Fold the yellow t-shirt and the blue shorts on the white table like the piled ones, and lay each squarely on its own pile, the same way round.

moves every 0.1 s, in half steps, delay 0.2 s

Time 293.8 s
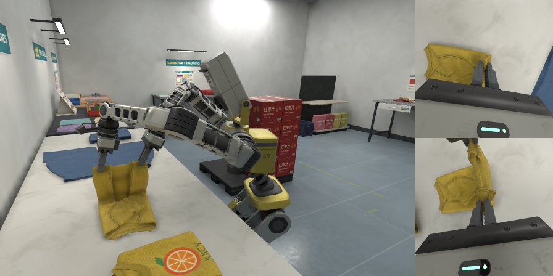C516 R437592465456587479457500590006e476529545 L405592450477597489457500590007e482542421

R485500531500508500500e504488519 L481500540500508500500 B500500523
R485500531500508500500 L481500543500508500500 B500500522
R486500533500508500500 L481500543501508502500 B500500520
R485500534500510500500 L481500540501508502500 B500500519
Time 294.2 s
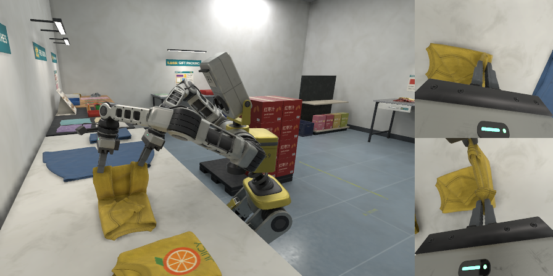C516 R437592464456587479456500590006e474527544 L406592448477597489456500590007e484543423

R487500530500508500500 L482500538500508500500 B500500517
R490500526502506499500 L483500535500508500500 B500500515
R489500525500506500500 L485500531500506500500 B500500512
R489500522500506500500 L488498527500506500500 B500500510
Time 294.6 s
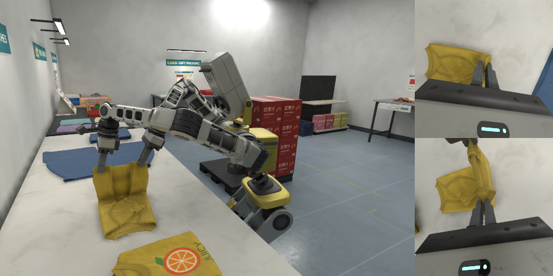C516 R437592464456587479457500590006e472526545 L406592449477597489457500590007e484544426

R492500518500506500500 L490500524500506500500 B500500507
R494500515 L490500519
R495500512500504500500 L492500518500502500500 B500500502
R496500514 L496500518498504501500 B501500503
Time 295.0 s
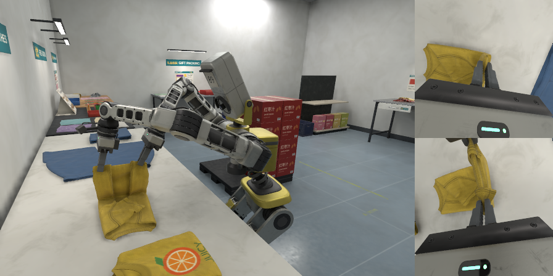C516 R436592466456587480458500591006e471525546 L405592451477597489458500591007e484545429

R501500513500502500500 L499500514 B502500506
R502500512500502500500 L501500513500502500500 B504500509
R505500513500504500500 L504500516502502499500 B505500512
R506500515 L506500519500504500500 B506500514
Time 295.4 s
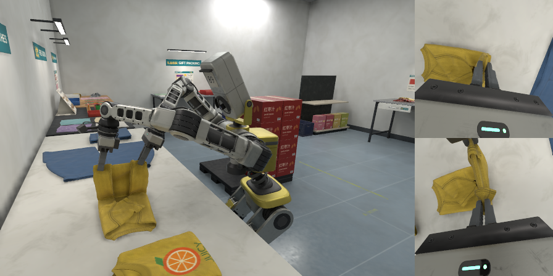C516 R436592467456587480459500591006e470524547 L404592453476597489459500591007e484545431

R508500518500504500500 L507500524500506500500 B507500516
R508500526500506500500 L505500529500506500500 B509500518
R507500528500506500500 L504500535500506500500 B509500520
R508500530502506499500 L504500539500506500500 B510500522
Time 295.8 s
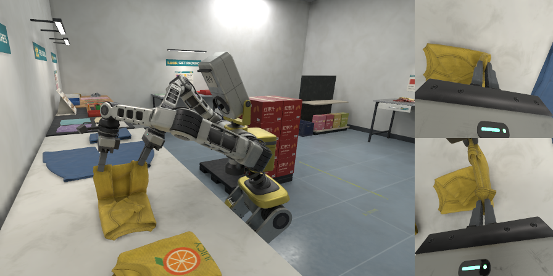C516 R436592466456587479458500591006e467522546 L405592451476597489458500591007e484544429

R509498532502506499500 L503500542500506500500 B510501523
R505500534500508500500 L501500543500508500500 B510501523
R505500536500508500500 L500500546502508499500e495492524 B510500523
R504500539500510500500 L500498548500508500500 B510500522
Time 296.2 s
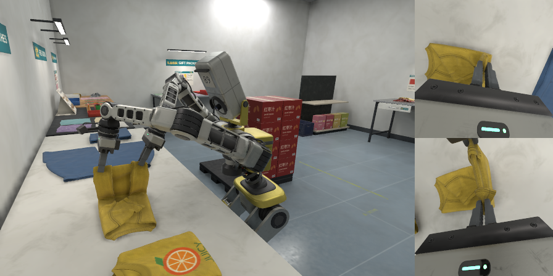C516 R437592464456588479456500590006e462520544 L406592449477597488456500590007e485544427

R502500540500510500500 L497500548500508500500 B509500521
R503500537500508500500 L499500547500510500500 B509500520
R504500535500508500500 L500500544501508502500 B508500519
R502500531500508500500 L498500540501508502500 B507500517
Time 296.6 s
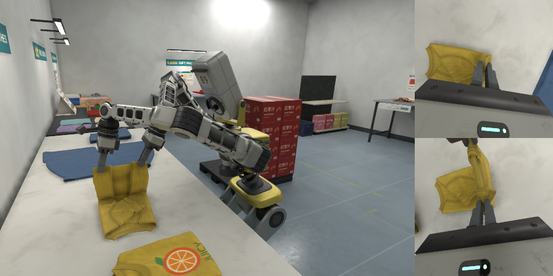C516 R437592464456587479457500590006e458518543 L406592449477597488456501590007e485542427

R502500529502506499500 L497500536500508500500 B506500515
R500500525500506500500e508492518 L496500534500506500500 B506500512
R498500522500506500500e509492516 L495502528500504500500 B504500509
R498500517500504500500 L495500524500504500500 B503500506
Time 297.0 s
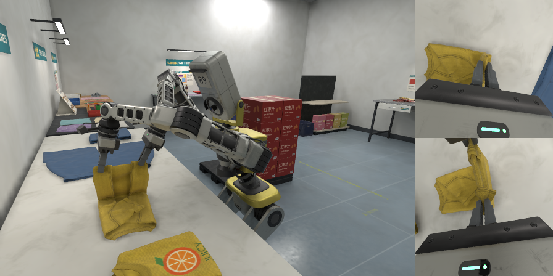C516 R437592465456587479457500590006e454516543 L406592450476597489457500590007e485542427

R497500515500504500500 L496498518500504500500
R496500509 L494500515500504500500
R497500506500502500500 L496500509
R498500505 L497500506
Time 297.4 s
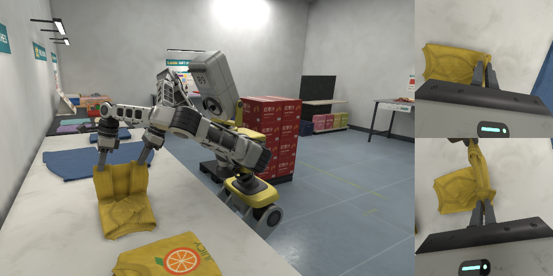C516 R436592466456587480458500591006e453515543 L404592452476597489458500591007e483543429

hold
hold
hold
R501500497 L501500497
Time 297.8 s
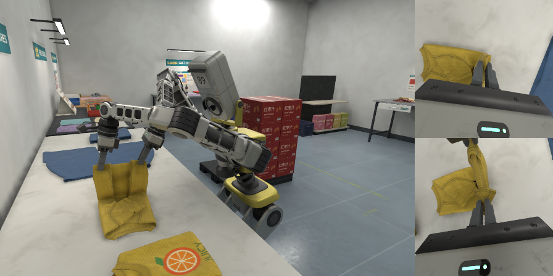C516 R435592468455587480459500591006e453515544 L404592454476597489459500591007e483543430

R507500487e490508487 L507500487503500501500
R513502474e484514475 L513500474506500499500
R516504463e489512465 L516502463509502500500
R517504461e502506460 L517504461511502499500
R518504458 L520506459511500499500
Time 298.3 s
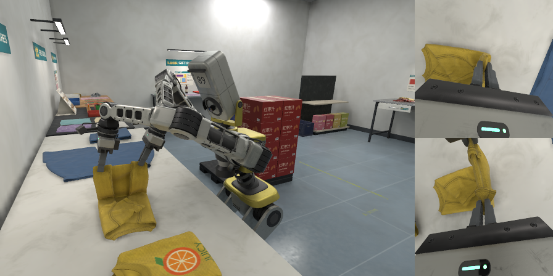C516 R437592464456587480459500591006e451517542 L405592450476597492459497591007e484543427

R521506456499500498500 L522508458511500499500
R522510453 L523512455512502498500
R521514451 L522514453512502498500
R521516451502500499500 L521516451512502498500
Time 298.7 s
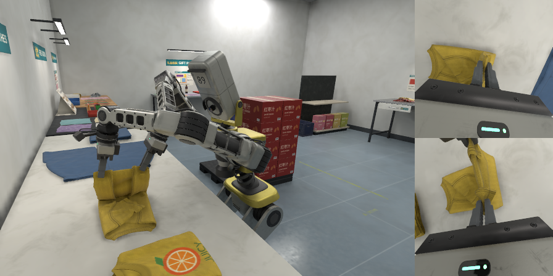C516 R440593456456588480459500591006e452518532 L409594442477597499460491591007e489544417

R522518453 L522518453512502498500
R520522454 L522522453513502499500
R519524457499500498500 L521526456513502499500
R518526458 L519528460514502497500
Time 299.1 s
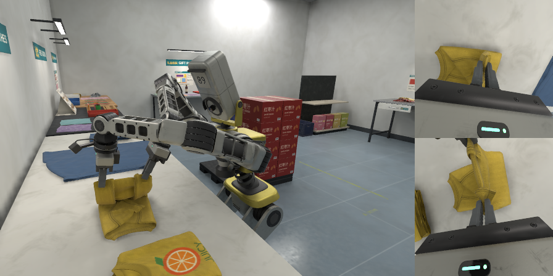C516 R445596446456588481460499592006e455521521 L414597432479597508461484591007e495547407

R517530461 L518530462514502497500
R515532466 L517530465513500499500
R513530470 L516532471513500499500
R511530475499500498500 L512532477512502498500
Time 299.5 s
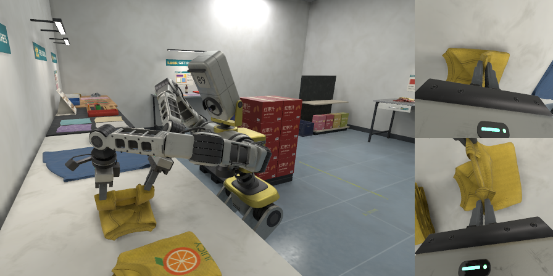C516 R449603436457588481460500592006e457526511 L418604422480596520462474589007e500553399

R509532479 L509532479512502498500
R506532483e487530477 L506532483511502499500
R507530487e476536482 L507532487512502500500
R504528491e480532486 L504530491511502499500
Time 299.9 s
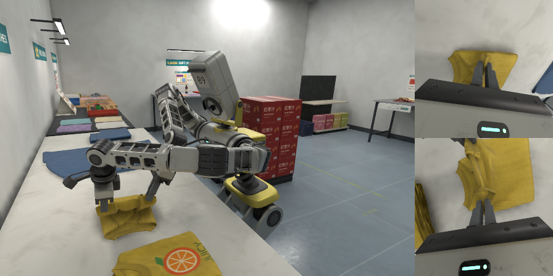C516 R452610430458589481460500592006e459530505 L421611417482594529463466586007e503559394

R503526494502498499500e487526489 L503526494511500499500
R503524496e488522491 L501524497509500500500
R501520497499500498500e489518492 L501520497507500501500
R500512500e494510497 L502514499
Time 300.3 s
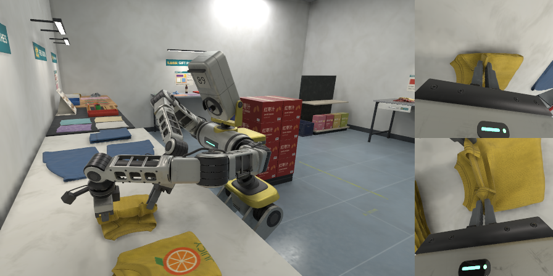C516 R452616428458589482459499591006e455537501 L422617415482591537463459584007e503564392

R500504500e497504499
R500500500
hold
R500500500500500500540 L500500500499500498540
R499498503497500499540 L499498503493500495540
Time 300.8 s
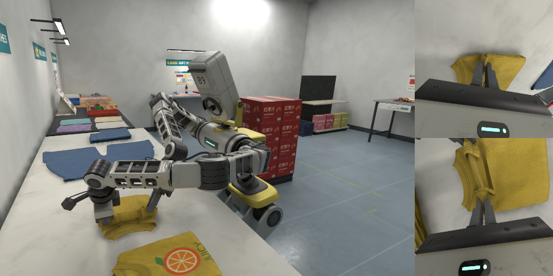C516 R453618428459589481460500591006e453539500 L422619415482591539463458583007e504567392

R497498504496500497540 L497498504485500494525
R497498504495500498511 L497500504482500492500
R497498504495500498500 L499502503482500492500
R497498504494500497500 L499500503482500492500
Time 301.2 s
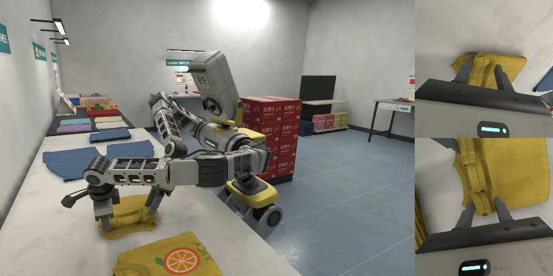C516 R452618429459589480460502592048e452539501 L422619415485593534462463585050e502565393

R498500501 L501498502482500492500
R498502501495500498500 L501502502482500492500
R498506501495500498500 L500506500482500492500
R498508501495500498500 L498508501483500491500
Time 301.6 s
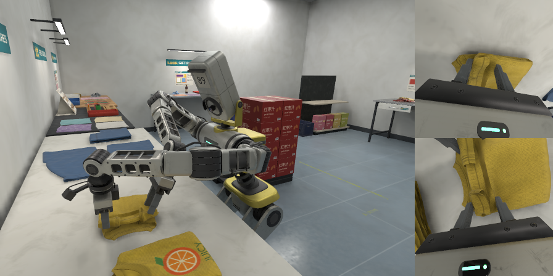C516 R452618429461589477460506591050e451538503 L422619416491597521460477589050e498561397

R497510499495500498500 L498510501483500491500
R497508499493500499500 L500508500483500494500
R498506501493500499500 L500506500483500494500
R500502496495500498500 L503502496488502495500
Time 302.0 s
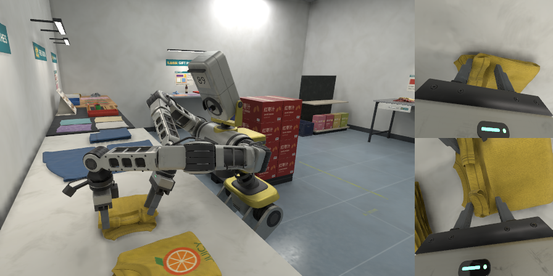C516 R451619429462588473460511591050e450538504 L421621416497600508459492591050e494560401

R502502492496500497500 L503500494
R507500484 L507500487497500499500e506490499
R510500481497500499500 L510502481496500497500
R512500477497500499500 L510500476
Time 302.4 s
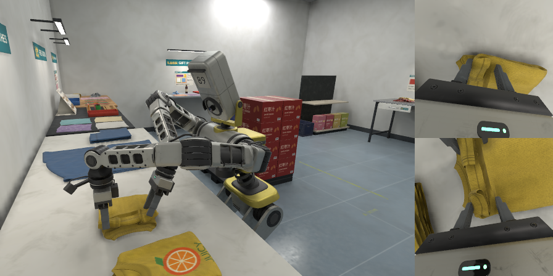C516 R451620429462587469460514590050e449538505 L422621415500600499460501592050e492558403

R513500474496500497500 L510500474497500499500
R512500473496500497500 L512500473497498499500
R511500475 L513500474497500499500
R511500475497500499500 L511500475
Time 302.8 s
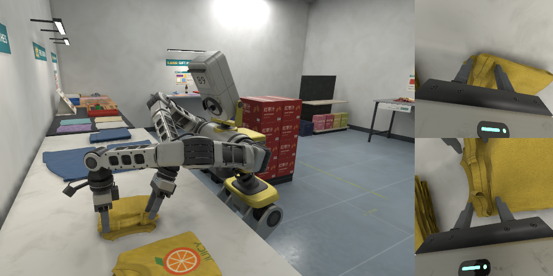C516 R453620424463587468460517590050e451540502 L424622411501600497460503592050e494557402

R513500474495500498500e501518486 L511500475499500498500
R512500473495500498500e495526487 L512500473
R511500471496500497500e500524484 L513502470
R513500470496500497500e509516483 L513502470
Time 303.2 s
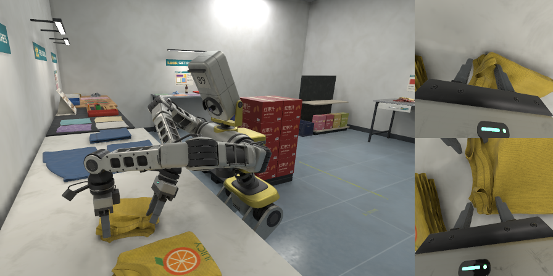C516 R456620418464587465460520590050e452543499 L427622405502600496460505591050e497557400

R514500472495500498500e510512485 L513500474
R512500477e506514490 L512500477
R509500483496500500500e498518492 L508500482
R504498491497500499500e494514497 L506500490
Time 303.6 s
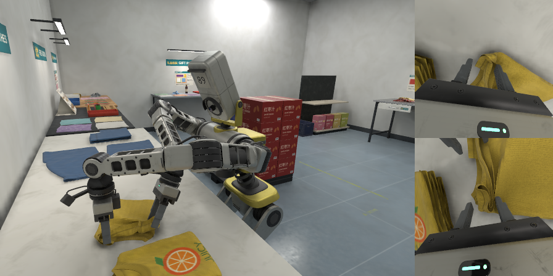C516 R459620413466586463461523589050e453547495 L429622399502600496460505591050e499557397

R502494495e493510499 L503496496501500502500
R499488498 L500488500503500501500
R498482501 L498480501504500503500
R497474504503500501500 L499470503504500503500
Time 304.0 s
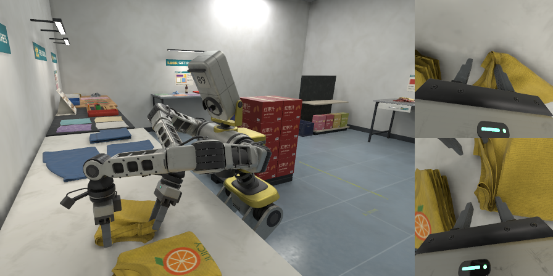C516 R460619409466586461461525589050e452550494 L431621396502600496460505591050e501557396

R498468505 L502464503
R497462506503500501500 L498460505503500501500
R496464509 L498460505504500500500
R497478506501500502500 L498476505503500501500
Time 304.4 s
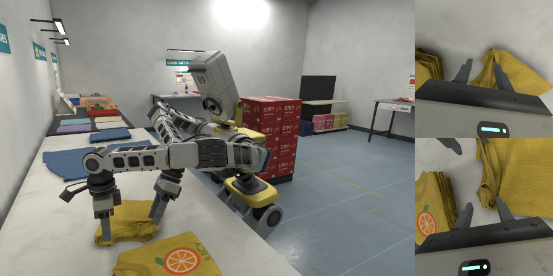C516 R460614410466586462461524589050e452548495 L431616396501600498460502591050e502555396

L499492503
hold
hold
hold
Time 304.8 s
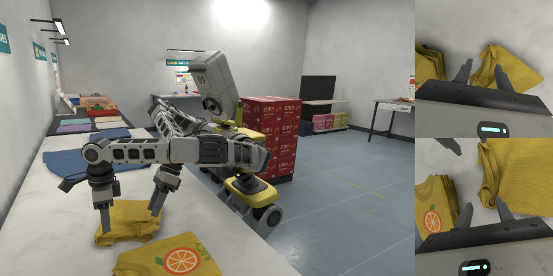C516 R459609411465586463461523589050e452546497 L430610397500600500460500591050e502554396

R500500500
R498500501500498500540 L502500499500498500540
R493498508501494502500 L503496496502494499540
R490498515504488503500 L503492494503488501540
R487498519505484504500 L503492494504484500515
R486498520503482505500 L505492493504482500500
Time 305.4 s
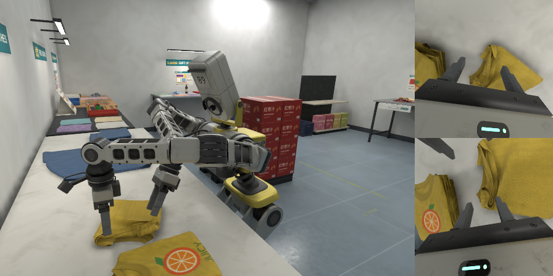C516 R458609412465586462458522588050e451545498 L431610397500600501457499590090e503554396

R482498521503482505500 L505494493503482498500
R481498522506480506500 L506492494503480498500
R481500522506478506500 L506492494504478500500
R482500524506478506500 L506492494504478500500
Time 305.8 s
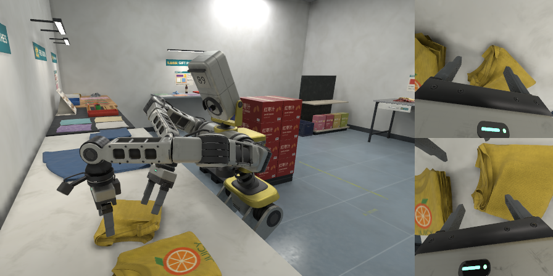C516 R455609417467586460446517582090e447544503 L432608395501600504445497583095e503553396

R482500524506476506500 L505494497504476500500
R481498522506474506500 L504494500506474499500
R481500522507474508500 L505496502506474499500
R481500522507474508500 L505498504506474499500
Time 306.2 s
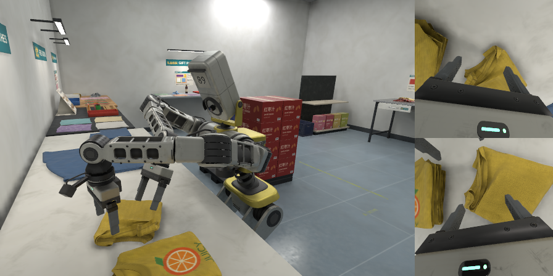C516 R451609421470586459433512573090e441543509 L433607395500600507433495574095e505553395

R481500522507472508500 L507500508506470499500
R479500519507470508500 L506500510507466496500
R480500518504470507500 L508502518508466493500
R479502516502470503500 L509502527509466495500
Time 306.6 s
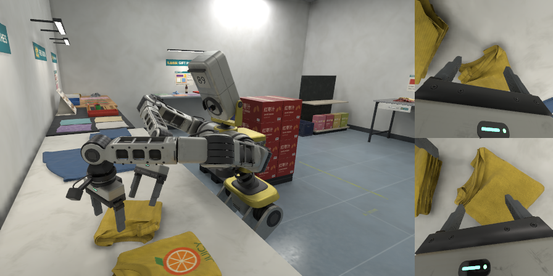C516 R447608427474586457417503556090e436544515 L434606396499599512417492555095e506553394

R478504515499470503500 L510504534507466496500e512488498
R478506515498470501500 L511504535509464495500
R477508513498468501500 L511506535508464493500
R478510510498468501500e477522533 L508506535508466493500
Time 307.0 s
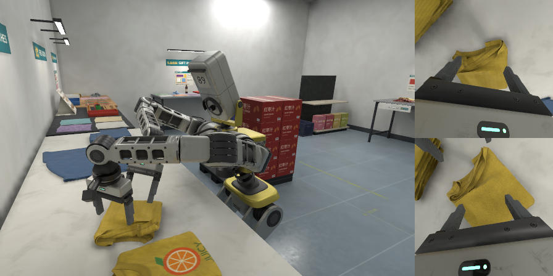C516 R442609430482586452407500536090e431546522 L436607402499598517405494532095e508552393

R480514509496470500500 L504506532507472496500
R482516508496470500500 L505506529505476497500
R485516506498470501500 L503508530503482496500
R489514504498472501500 L502510529500486496500
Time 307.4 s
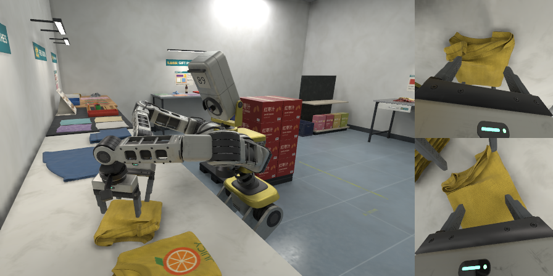C516 R438612433493585447401500513090e426552530 L438608409498597522400496508095e510551393

R495514503497476499500 L501512527501486497500
R497514502498482501500 L501514522501486497500
R498514501 L499516514501488497500
R500516500500498500500 L500516509499492498500
